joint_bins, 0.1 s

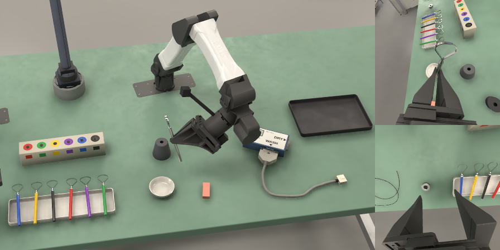R joints 0 24 76 80 90 1, 396 -296 118, 0 1 -100, 0 100 1, 75. L joints -11 31 81 78 39 43, 429 219 143, 4 -79 -62, -85 29 -43, 7. Camera 1526 -138 1371, -66 24 -71, 31 95 3

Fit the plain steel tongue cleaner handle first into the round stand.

128 128 128 128 128 128 255 125 125 137 124 123 138 0
